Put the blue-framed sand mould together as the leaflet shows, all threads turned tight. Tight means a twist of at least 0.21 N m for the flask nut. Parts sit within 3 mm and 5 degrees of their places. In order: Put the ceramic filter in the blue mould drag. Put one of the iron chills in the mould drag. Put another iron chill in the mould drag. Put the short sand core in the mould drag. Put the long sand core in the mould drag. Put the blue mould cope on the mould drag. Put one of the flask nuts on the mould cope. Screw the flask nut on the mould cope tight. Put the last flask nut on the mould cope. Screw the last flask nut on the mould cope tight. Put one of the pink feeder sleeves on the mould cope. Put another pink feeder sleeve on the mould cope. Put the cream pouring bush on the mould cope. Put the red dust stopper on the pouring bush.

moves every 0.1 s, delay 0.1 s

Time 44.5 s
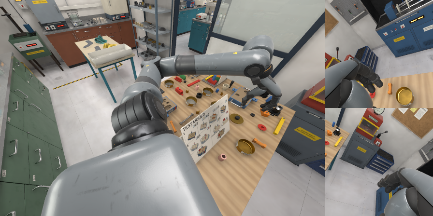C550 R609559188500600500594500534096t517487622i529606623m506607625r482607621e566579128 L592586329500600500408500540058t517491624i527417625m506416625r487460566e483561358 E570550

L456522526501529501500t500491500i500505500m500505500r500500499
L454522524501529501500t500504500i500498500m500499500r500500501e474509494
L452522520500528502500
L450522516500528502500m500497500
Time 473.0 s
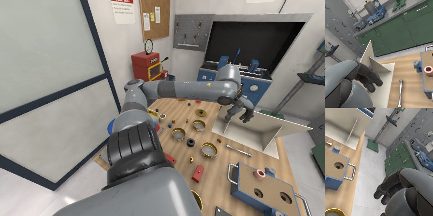C539 R624602219500600501581500559040t517519624i526575625m506575625r487540566e566590129 L579590341501600500401501490069t516496624i528410625m506410625r487460567e468563353 E569539

L464522536
L463522537
L463521536
L462521536
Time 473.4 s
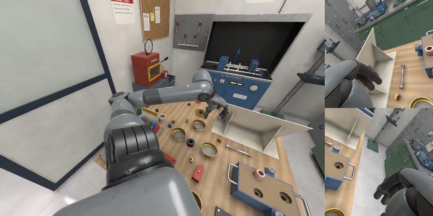C539 R623602219500600500581500559040t517519624i526575625m506575625r487540566e566590129 L563599356501600499401501489073t516498624i528408625m506409625r487460567e452575345 E569539

L462522536
L463522536
L464521536
L464521536501499501500
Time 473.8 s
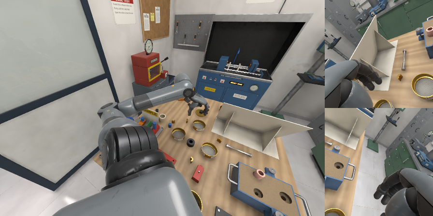C539 R624602219500600500581500559040t517519624i526575625m506575625r487540566e566590129 L549607370501600499401501489073t516498624i528408625m506409625r487460567e445581338 E569539

L464521536
L463521536e490502491
L463520536
L463520536
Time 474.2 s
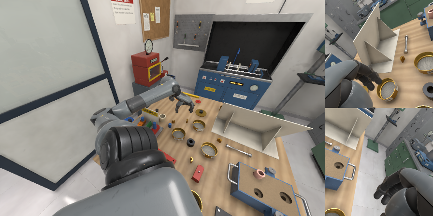C539 R624602219500600500581500559040t517519624i526575625m506575625r487540566e566589129 L531617388501600500401501489073t516498624i528408625m506409625r487460567e439584332 E569539

L464520536
L464520536
L464520535
L463521535
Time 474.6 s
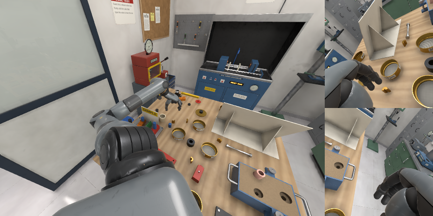C539 R624602219500600500581500559040t517519624i526575625m506575625r487540566e566589129 L517625401501600500401501489073t516498624i528408625m506409625r487460567e439585331 E569539

L464522535
L470528530
L478534522501499501500
L488533512
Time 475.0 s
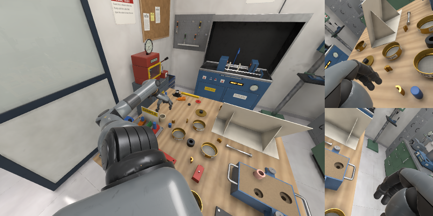C539 R624602219500600500581500559040t517519624i526575625m506575625r487540566e566589129 L502639416501600500401500489073t516498624i528408625m506409625r487460567e445587334 E569539

L496526504
L499514500
hold
hold
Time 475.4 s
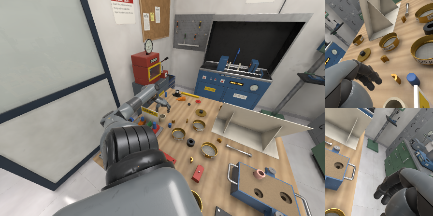C539 R623602219500600500581500559040t517519624i526575625m506575625r487540566e566589129 L501646417500600500401500488073t516498624i528408625m506409625r487460567e446589335 E569539

hold
L500510501
L499520501
L499525501
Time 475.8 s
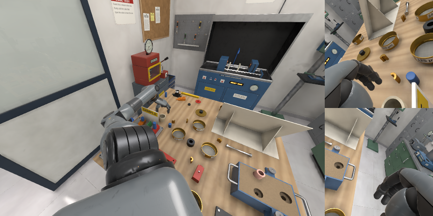C539 R624602219500600500581500559040t517519624i526575625m506575625r487540566e566589129 L501650417500600500401500488073t516498624i528408625m506409625r487460567e448591335 E569539

L499526501
L499524501
L500519500
L500511499
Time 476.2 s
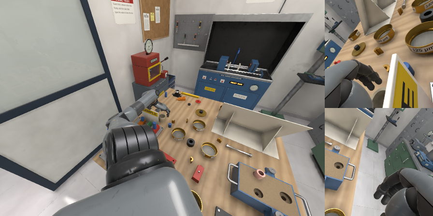C539 R624602219500600500581500559040t517519624i526575625m506575625r487540566e566589129 L500660417500600500401500488073t516498624i528408625m506409625r487460567e451593335 E569539

hold
hold
hold
L500491500e495494501
L500482500
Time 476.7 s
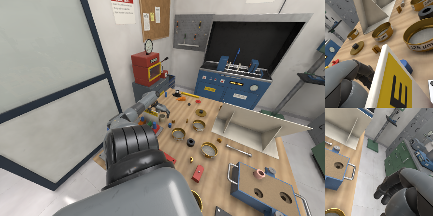C539 R624602219500600500581500559040t517519624i526575625m506575625r487540566e566589129 L500661417500600500401500488073t516498624i528408625m506409625r487460567e451593335 E569539

L500473500
L500469499
L501471500
L500479500499500500500
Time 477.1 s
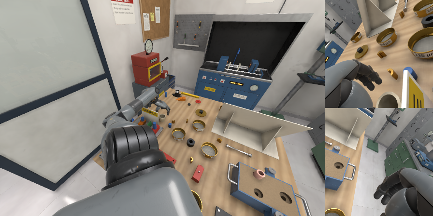C539 R624602219500600500581500559040t517519624i526575625m506575625r487540566e566589129 L500650417500600501401500488073t516498624i528408625m506409625r487460567e447589335 E569539

L500489500
L500496500
hold
hold
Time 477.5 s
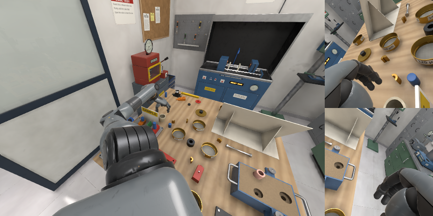C539 R624602219500600500581500559040t517519624i526575625m506575625r487540566e566589129 L500645417500600500401500488073t516498624i528408625m506409625r487460567e446588335 E569539

L500510500
L500521500
L500528500
L500529501
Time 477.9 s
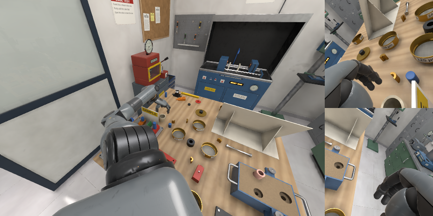C539 R624602219500600500581500559040t517519624i526575625m506575625r487540566e566590129 L500649417500600500401500488073t516498624i528408625m506409625r487460567e448590335 E569539

L499526500
L500520500
L500512499
hold
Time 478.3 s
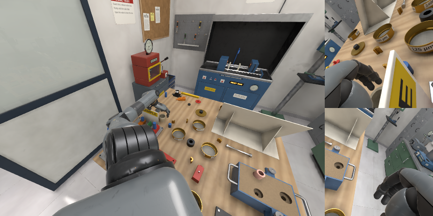C539 R624602219500600500581500559040t517519624i526575625m506575625r487540566e566589129 L500661417500600499401500488073t516498624i528408625m506409625r487460567e452593335 E569539

hold
hold
L500491500
L500482500
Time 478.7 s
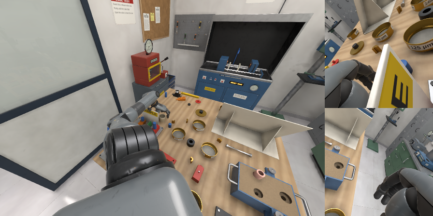C539 R624602219500600500581500559040t517519624i526575625m506575625r487540566e566590129 L500661417500600500401500488073t516498624i528408625m506409625r487460567e452594335 E569539

L500473500
L500468499
L500471500e489488501
L500479500
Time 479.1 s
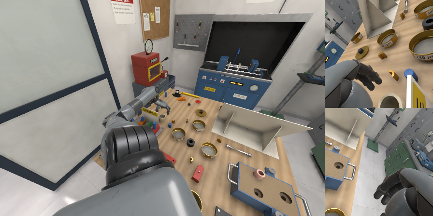C539 R624602219500600500581500559040t517519624i526575625m506575625r487540566e566589129 L500648417500600500401500488073t516498624i528408625m506409625r487460567e447589335 E569539

L500489500
hold
hold
hold
L500510500
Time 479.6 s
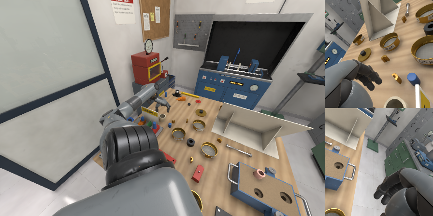C539 R624602219500600500581500559040t517519624i526575625m506575625r487540566e566589129 L500645417500600500401500488073t516498624i528408625m506409625r487460567e446588335 E569539

L500520500
L500527500
L500528500501499500500
L500526500
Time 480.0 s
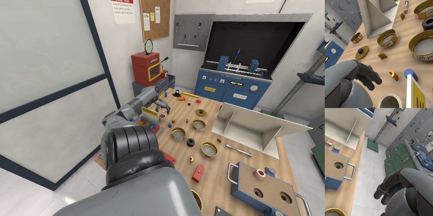C539 R624602219500600500581500559040t517519624i526575625m506575625r487540566e566589129 L500654417500600500401500488073t516498624i528408625m506409625r487460567e449592335 E569539

L500520500
L500511500
hold
L500500500
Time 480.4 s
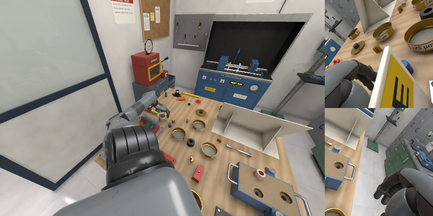C539 R624602219500600500581500559040t517519624i526575625m506575625r487540566e566589129 L500661417500600500401500487073t516498624i528408625m506409625r487460567e451593335 E569539

hold
L500499500
L500492500
L500482500
L500473499
L500469499
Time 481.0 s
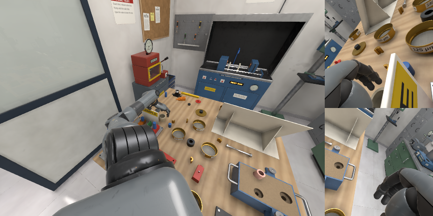C539 R623602219500600500581500559040t517519624i526575625m506575625r487540566e566589129 L500656417500600500401500487073t516498624i528408625m506409625r487460567e449591334 E569539

L500471499
L500478499
L500489500
hold
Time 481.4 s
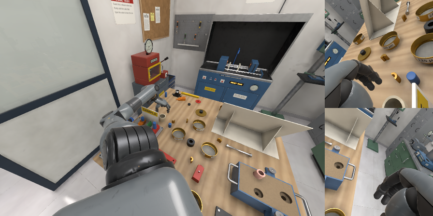C539 R624602219500600500581500559040t517519624i526575625m506575625r487540566e566589129 L500646417500600501401500487073t516498624i528408625m506409625r487460567e446589335 E569539

hold
hold
L500510500
L500520500500501500500
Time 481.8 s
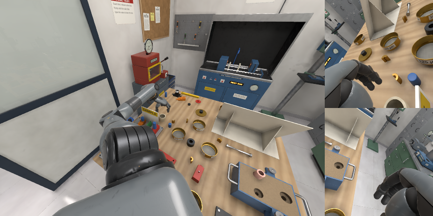C539 R624602219500600500581500559040t517519624i526575625m506575625r487540566e566589129 L500645417500600501401500487073t516498624i528408625m506409625r487460567e446589335 E569539

L500527500
L500528500
L500526500
L500521500
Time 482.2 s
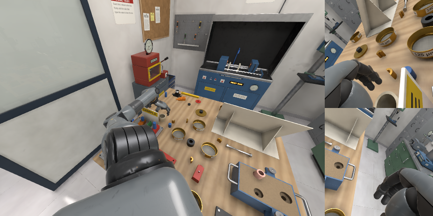C539 R623602219500600500581500559040t517519624i526575625m506575625r487540566e566589129 L500657417500600500401500488073t516498624i528408625m506409625r487460567e450593335 E569539

L499512500
hold
hold
hold
L500491500e495494501
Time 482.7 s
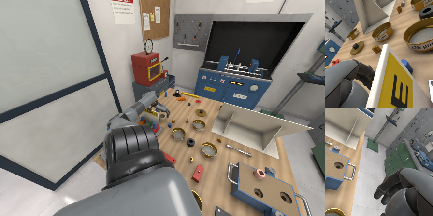C539 R624602219500600500581500559040t517519624i526575625m506575625r487540566e566589129 L500661417500600500401500488073t516498624i528408625m506409625r487460567e452594335 E569539

L500482500
L501473499
L500469499
L500471500
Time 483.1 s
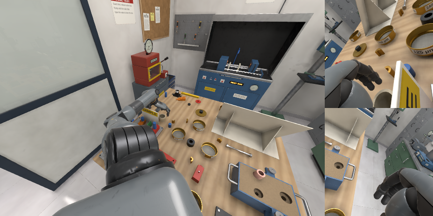C539 R624602219500600500581500559040t517519624i526575625m506575625r487540566e566589129 L500653417500600501401500488073t516498624i528408625m506409625r487460567e447590335 E569539

L500479499
L500489500
hold
hold
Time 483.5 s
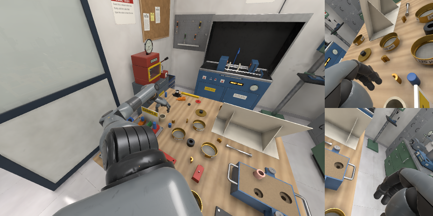C539 R624602219500600500581500559040t517519624i526575625m506575625r487540566e566589129 L500645417500600501401500488073t516498624i528408625m506409625r487460567e446588335 E569539

hold
L500510500
L500520500
L500527500
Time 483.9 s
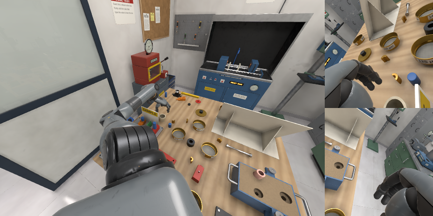C539 R624602219500600500581500559040t517519624i526575625m506575625r487540566e566589129 L500648417500600500401500488073t516498624i528408625m506409625r487460567e447590335 E569539

L500528501
L500526500
L500521500500500500500
L499512499
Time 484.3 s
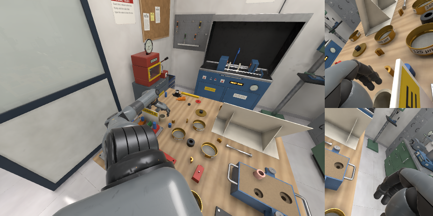C539 R623602219500600500581500559040t517519624i526575625m506575625r487540566e566589129 L500659417500600500401500488073t516498624i528408625m506409625r487460567e451593335 E569539

hold
hold
hold
Lt500495500i499505500m500505500
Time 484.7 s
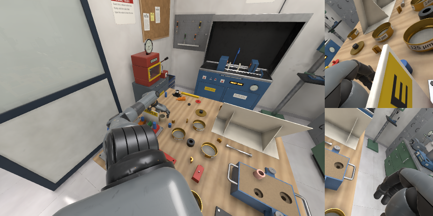C539 R624602219500600500581500559040t517519624i526575625m506575625r487540566e566589129 L500661417500600500401500488073t516498624i528408625m506409625r487460567e452594335 E569539

hold
Li499505500m500505500
L500500500t500496500i499505500m500505500
Lt500496500i500505500m500505500
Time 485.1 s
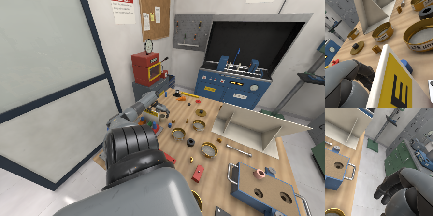C539 R624602219500600500581500559040t517519624i526575625m506575625r487540566e566589129 L500661417500600500401500488062t516493624i527415625m506415625r487460567e452594335 E569539

Lt500496500i500505500m500505500
Lt500496500i500505500m500505500
Lt500496500i500505500m500506499
Lt500501500i500505500m500501499
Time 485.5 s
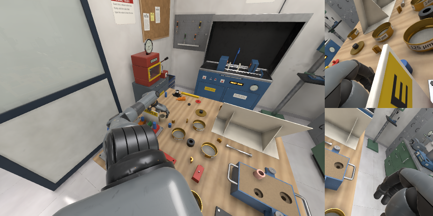C539 R624602219500600500581500559040t517519624i526575625m506575625r487540566e566589129 L500661417500600500401500488053t516489624i527420625m506419625r487460567e452594335 E569539

Lt500498500i500501500m500501499
Lt501492500i500502500m500503500r500500499
Lt501486499i500503500m500506499r500500497
L500494500t501486499i500505500m500507499
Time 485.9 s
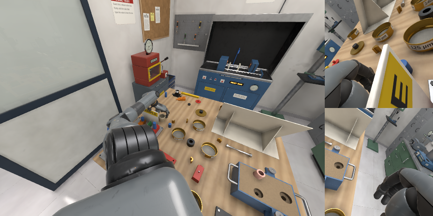C539 R624602219500600500581500559040t517519624i526575625m506575625r487540566e566589129 L500661417500600500401500488051t517488624i526421625m506420625r487460565e452594335 E569539

L500484500t501486498i499507499m500508498r500500497
L501471500i499508499r500500497
L501458499r500500497e485484501
L501450499m500508499r500500497e484480502
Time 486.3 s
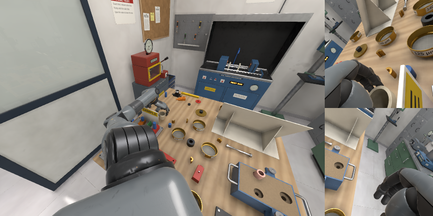C539 R623602219500600500581500559040t517519624i526575625m506575625r487540566e566589129 L500650417500600500401500488050t517488623i526422625m506421624r487459561e447590335 E569539

L500447499
L501446498r500499497
L504446497
L509449490
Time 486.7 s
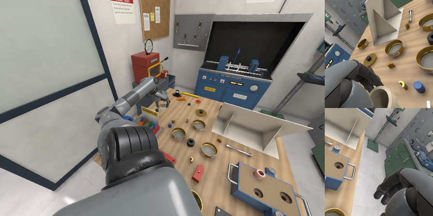C539 R624602219500600500581500559040t517519624i526575625m506575625r487540566e566589129 L501626416500600500401500488050t517488623i526422625m506421625r487459558e442582336 E569539

L516454481r500499498
L524464473
L530476466499501500500e492496495
L534487462e492498494
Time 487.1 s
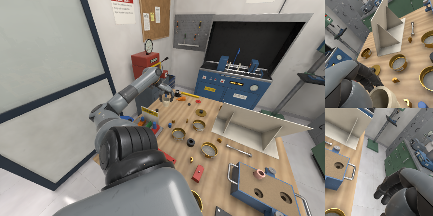C539 R624602219500600500581500559040t517519624i526575625m506575625r487540566e566589129 L511610406500600500401500488050t517488623i526422625m506421625r486458556e438579334 E569539

L535496460
L536500459
L536500459
L536500459
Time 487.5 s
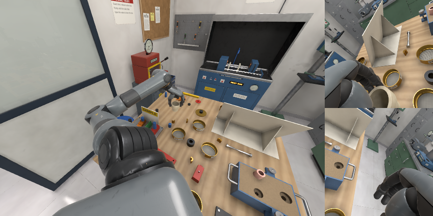C539 R624602219500600500581500559040t517519624i526575625m506575625r487540566e566589129 L526609388499600500401499488050t517488623i526422625m506421625r486458556e436580332 E569539

L536500459
L535500459
L535500459e507495508
L536500459499501499500e509492511
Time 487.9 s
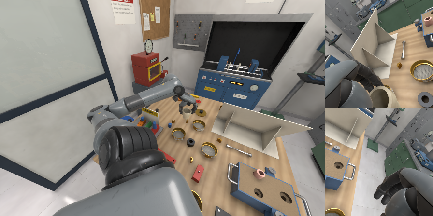C539 R624602219500600500581500559040t517519624i526575625m506575625r487540566e566589129 L540609373499600500401499488050t517488623i526422625m506421625r486458556e437580333 E569539

L536500460e514493514
L535499460500501500500
L535499459
L536500459
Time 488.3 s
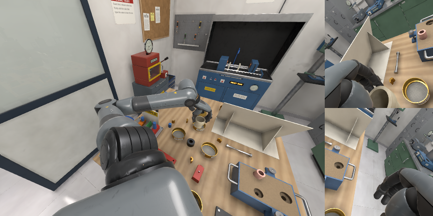C539 R623602219500600500581500559040t517519624i526575625m506575625r487540566e566589129 L557609353499600500401499490050t517488623i526422625m506421625r486458556e446575341 E569539

L536500459
L536499460
L535499460
L534500461e542499515
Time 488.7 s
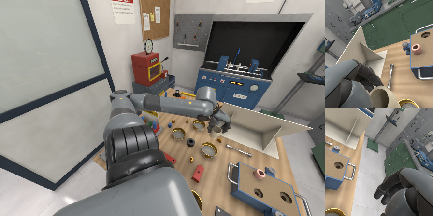C539 R624602219500600500581500559040t517519624i526575625m506575625r487540566e566589129 L571609337499600500401499490050t517488623i526422625m506421625r486458556e456570348 E569539

L534500463
L531499467
L523499475t500486499r500499500
L514499484
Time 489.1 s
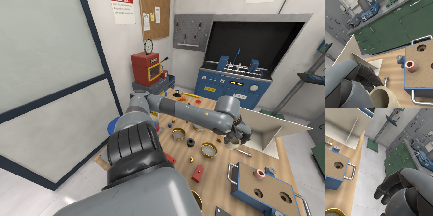C539 R623602219500600500581500559040t517519624i526575625m506575625r487540566e565589129 L585609321499600500401499490050t517488623i526422625m506421625r486457556e478574353 E569539

L505499493
hold
hold
hold
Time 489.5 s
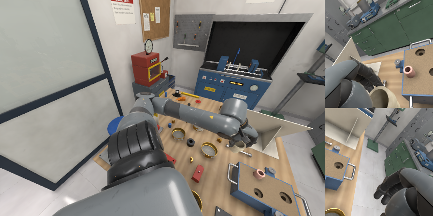C539 R624602219500600500581500559040t517519624i526575625m506575625r487540566e566589129 L587609319499600500401500490050t516488624i526422625m506421625r486457556e481576353 E569539

L503492501
L506482503
L510470505
L513462506
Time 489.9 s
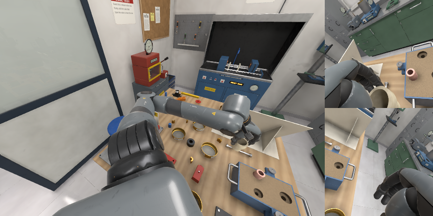C539 R623602219500600500581500559040t517519624i526575625m506575625r487540566e566589129 L590602320500600500401500490050t516488624i526422625m506421625r486457556e484574354 E569539

L514459505
L514460505
L511467504
L507477503
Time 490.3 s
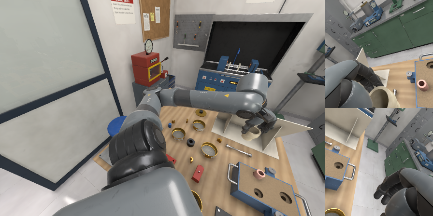C539 R623602219500600500581500559040t517519624i526575625m506575625r487540566e566589129 L595586322499600500400499490050t516488624i526422625m506421625r486457556e493569355 E569539

L503488502500500499500
hold
L500499500
hold
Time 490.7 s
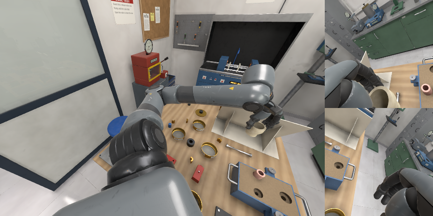C539 R624602219500600500581500559040t517519624i526575625m506575625r487540566e566589129 L596583323500600500400500490050t516488624i526422625m506421625r486457556e494568355 E569539

hold
B500500495
B500500487
B500500476
